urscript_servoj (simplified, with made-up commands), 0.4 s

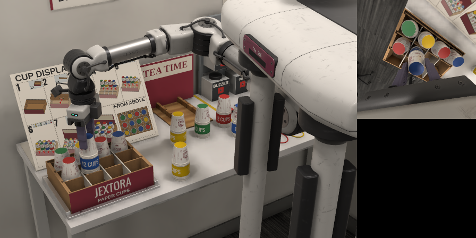R joints -16 104 -94 91 -76 86 44, 503 485 159, 0 0 -100, 88 -47 0, 42. Torso joints 633. Base. Camera -751 534 869, 86 -21 -47, -25 -97 -1
servoj([-0.2743, 1.8182, -1.6403, 1.5886, -1.3277, 1.4966, 0.7635])
rq_move(157)
set_torso([0.633])
set_base([0.000, 0.000, 0.0000])

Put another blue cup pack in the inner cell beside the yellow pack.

servoj([-0.2788, 1.7588, -1.7042, 1.6091, -1.3913, 1.4307, 0.7808])
rq_move(165)
